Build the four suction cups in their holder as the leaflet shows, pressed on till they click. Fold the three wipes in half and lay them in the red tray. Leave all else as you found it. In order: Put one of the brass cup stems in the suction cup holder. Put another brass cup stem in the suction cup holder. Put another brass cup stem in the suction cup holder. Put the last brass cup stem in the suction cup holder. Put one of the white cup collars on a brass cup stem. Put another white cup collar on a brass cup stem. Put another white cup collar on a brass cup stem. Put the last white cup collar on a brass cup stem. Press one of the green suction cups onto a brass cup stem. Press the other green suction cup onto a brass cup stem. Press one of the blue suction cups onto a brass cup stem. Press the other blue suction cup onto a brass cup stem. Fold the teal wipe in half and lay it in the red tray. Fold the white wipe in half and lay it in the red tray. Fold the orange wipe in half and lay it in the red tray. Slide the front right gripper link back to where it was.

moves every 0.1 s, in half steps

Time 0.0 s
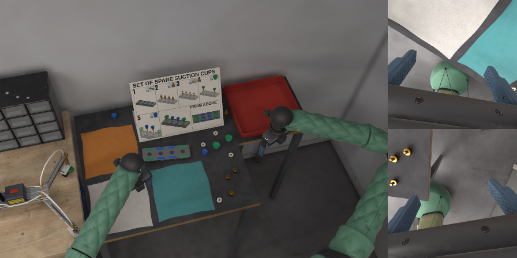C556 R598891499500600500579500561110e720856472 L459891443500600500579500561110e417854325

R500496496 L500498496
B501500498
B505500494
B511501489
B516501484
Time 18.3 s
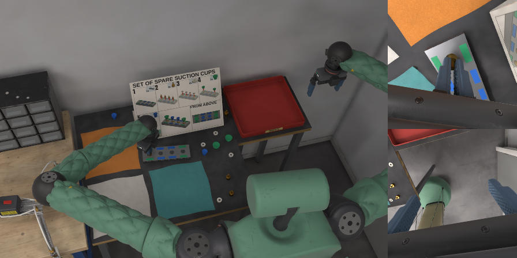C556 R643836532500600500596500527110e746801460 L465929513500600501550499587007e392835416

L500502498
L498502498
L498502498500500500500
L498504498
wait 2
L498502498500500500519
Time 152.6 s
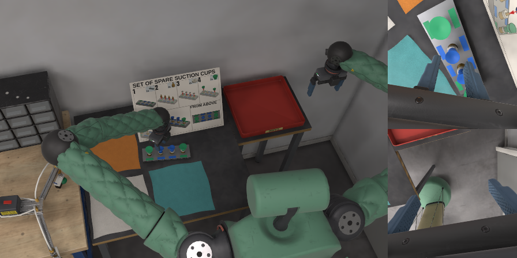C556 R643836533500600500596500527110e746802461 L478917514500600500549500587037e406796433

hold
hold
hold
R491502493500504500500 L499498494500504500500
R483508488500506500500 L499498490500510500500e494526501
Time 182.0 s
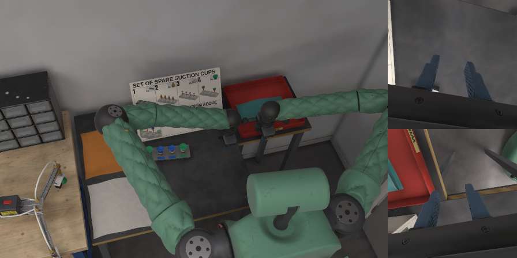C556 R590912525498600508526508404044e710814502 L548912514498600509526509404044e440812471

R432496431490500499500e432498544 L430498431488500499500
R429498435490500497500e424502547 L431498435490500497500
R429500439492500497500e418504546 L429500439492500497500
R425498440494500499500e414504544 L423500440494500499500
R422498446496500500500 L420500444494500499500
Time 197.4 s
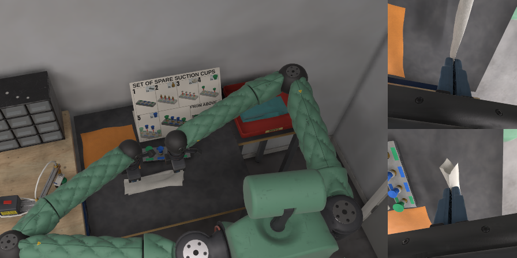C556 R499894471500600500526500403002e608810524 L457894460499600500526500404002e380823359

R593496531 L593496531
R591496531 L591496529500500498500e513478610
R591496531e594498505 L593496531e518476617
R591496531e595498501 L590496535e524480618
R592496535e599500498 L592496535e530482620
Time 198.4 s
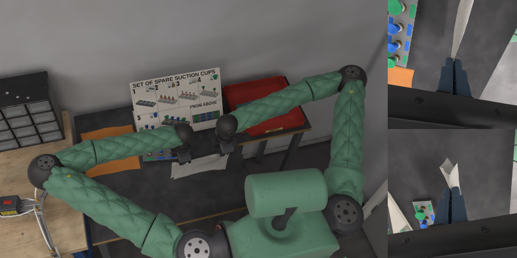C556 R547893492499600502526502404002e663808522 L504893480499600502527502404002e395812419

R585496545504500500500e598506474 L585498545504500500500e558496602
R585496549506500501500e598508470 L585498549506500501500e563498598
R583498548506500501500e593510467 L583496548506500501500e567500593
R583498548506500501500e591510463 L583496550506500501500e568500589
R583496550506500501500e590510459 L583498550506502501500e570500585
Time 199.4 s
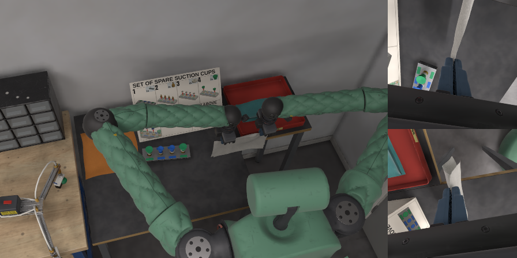C556 R591893520496599512526512404002e713812499 L549893508497599511526511404002e431809464

R578496552508500501500e565516449 L578498552508500501500
R581498550506500501500e561516449 L578496552508500501500
R579496550506500501500e552516452 L579496550506500501500
R578496552506500501500e548516453 L581496550506500501500
R578498552506500501500e544518455 L581498550508500501500
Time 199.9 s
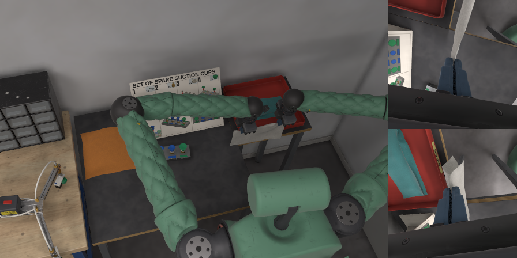C556 R613893534495598517526517405002e731815484 L571893523495599516526517405002e453809479

R576496552508502501500e540514456 L576496552508500501500
R572496553508500501500 L572498553508500501500
R562496556508500501500 L561498558508500501500
R551498563508500501500 L551500563508500501500
R538500567508500501500 L536502567510500501500
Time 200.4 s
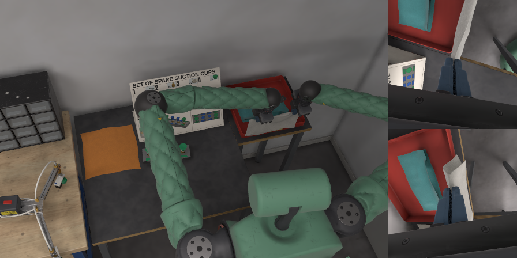C556 R630894550494597523526524406002e740819474 L588894539493597522526523406002e473811487

R526502570510500501500 L524502569510500501500e556512519
R513502576510500503500 L513502578510500501500e550512516
R502502581510500503500 L502502583510500501500e541516513
R491504588512500501500 L490506585512500501500e537520513
R481506590512500501500 L479506588512500503500
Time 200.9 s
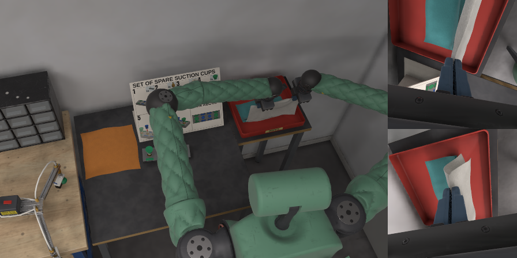C556 R632896573492595531525532409002e736819479 L590896561492595530525531408002e482812490

R475506590512500503500e449496556 L473506591512500503500
R473506591512500503500 L471506593512500503500
R473502589512500503500 L471506589514502502500e535526512
R471502591512500503500 L471506591514500502500e535526510
R473504587512500501500 L471504589512500503500e539534511
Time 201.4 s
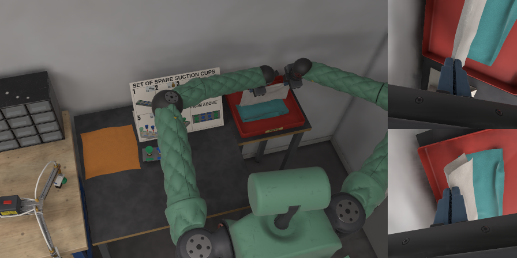C556 R625898598489591539524541412002e724818491 L583899587489591539524541412002e487816492

R474506583512502501500 L474506583510500503500e545536512
R477504576512502503500 L477504576510500501500e543530509
R477502570510500503500 L475504570510500501500
R481500560510500503500 L479502560510500503500
R482504552508500501500 L482504552510500503500
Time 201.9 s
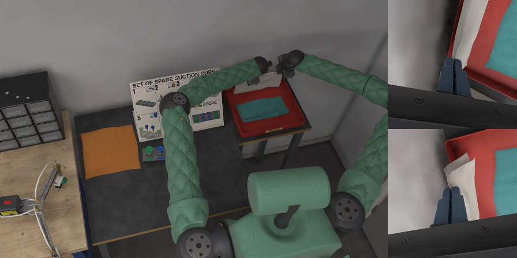C556 R620901618487588546523548415002e712820501 L577901606487588546523547415002e494821494

R485510538508500501500 L485510538508500501500
R491514525508500501500 L489518525506500501500
R495520511 L495522511506500501500
R497520506504500502500 L497520506506502501500
R498518502504500502500 L496516502
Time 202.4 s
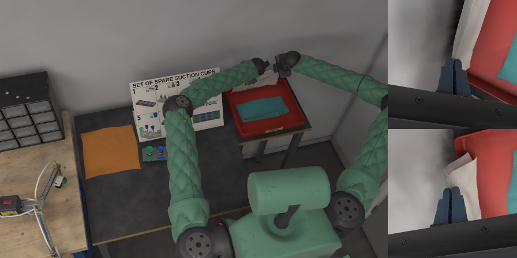C556 R618906624486585550522552418002e708823504 L576907612487586550522552417002e497826494

R498512498504500500500 L496512500502500502500
hold
R498498496 L498500496502500500500
hold
hold
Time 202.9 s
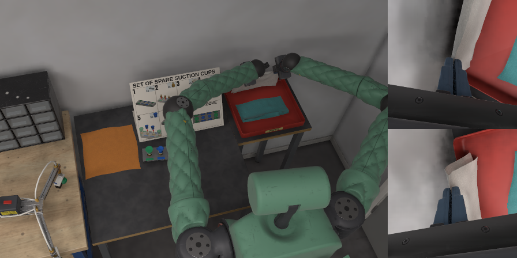C556 R618908624486585551522553418002e708824504 L575908612486585551522553418002e497827494

R498496498
hold
R496496498 L498496496
L497496496
hold
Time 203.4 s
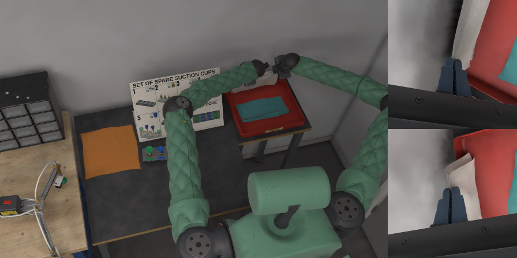C556 R618908624486585551522553418002e708824504 L575908612486585551522553418002e497827494

L497496496
hold
R498496496
hold
hold
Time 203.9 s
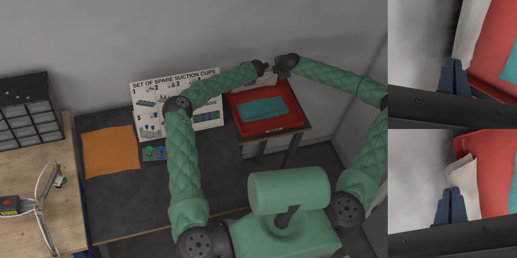C556 R618908624486585551522553418002e708824504 L575908612486585551522553418002e497827494

hold
hold
hold
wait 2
R499498492 L499498492e524516505
R499502488 L499502488e522516503
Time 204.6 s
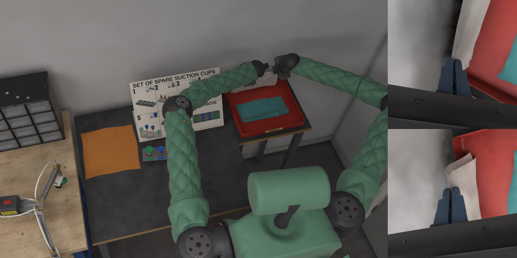C556 R618908623486585551522553418002e708824504 L575909611486585551522553418002e497827494

R502508480 L502506482e516520502
R503512476 L503510476502498500500e512524501
R503514472502500500500 L504514470e512518501
R504518468 L504518468502500500500
R506520466502500500500 L506520468502500500500
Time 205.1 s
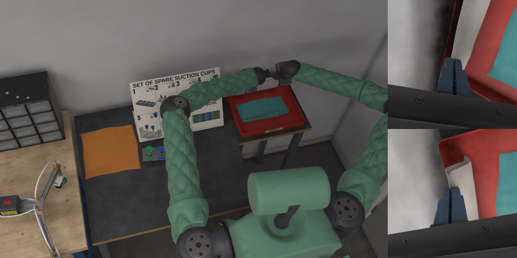C556 R619913617486584552522554419002e712826502 L576913605486584552522554419002e495826494

R506522466 L506522466502500500500
R506526468504498500500e502514498 L506524468502500500500
R504526468 L506524468502500500500
R506526470502500500500 L506524470
R506526468502500502500 L506526470502500500500
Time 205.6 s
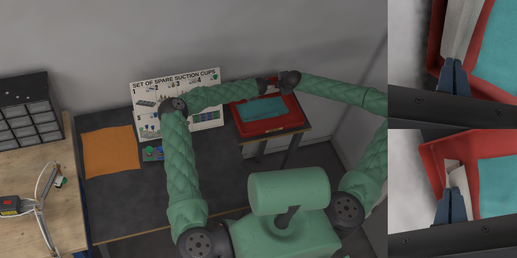C556 R621920609485583554522556420002e716828499 L578920597485583553522555420002e493829494

R508526471 L506526470504500500500
R506524470502500500500 L508524469e514524502
R506524468 L506522468502500502500e516522502
R506520468502500500500 L506520468502500502500e516522502
R508520469502500500500 L506520468502500500500e512524501
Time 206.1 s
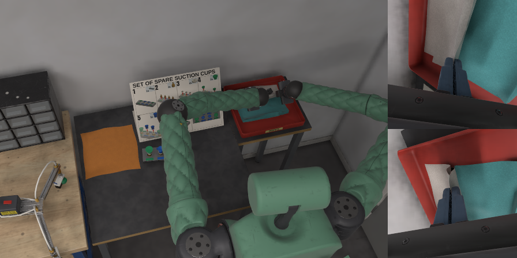C556 R623927602485582555522557421002e720832495 L580927591484582555521557421002e492831493

R508518469504500500500 L508516469e514518502
R506516468 L505516472502500500500e514522502
R505510474 L505512474
R503508478 L503512476
R502508482 L502508480
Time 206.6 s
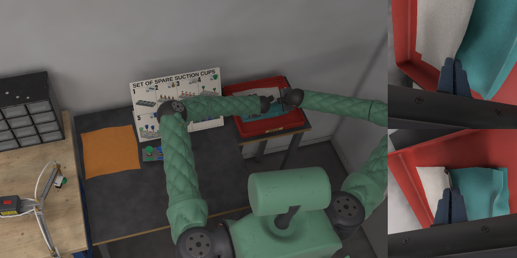C556 R625932595485581556522558422002e724834492 L582932584485581556521558422002e491832493

R502506486 L502504484
R501502488502500500500 L501502488502500500500
hold
hold
hold
R498498496
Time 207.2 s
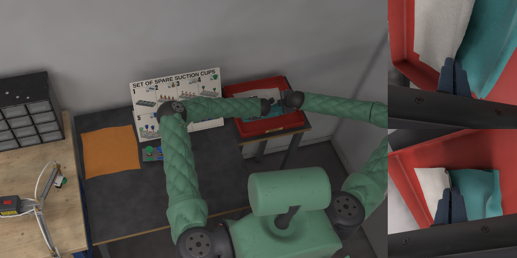C556 R625933594484581557521559422002e725835491 L583933582484581557521559422002e491833493

R498496496500500500510 L498496498500500500510
R498494498
R498492498500500500512 L498492498500500500520
hold
R498494498
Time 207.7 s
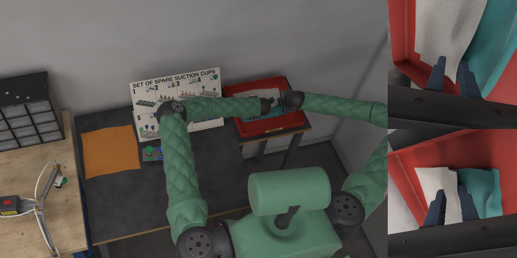C556 R625932594484581557521559422022e725835491 L583932582484581557521559422022e491833493

L500496496
R498492496 L500494496
R501490492 L501488492
R501484488 L499482488
R502478484 L502478484
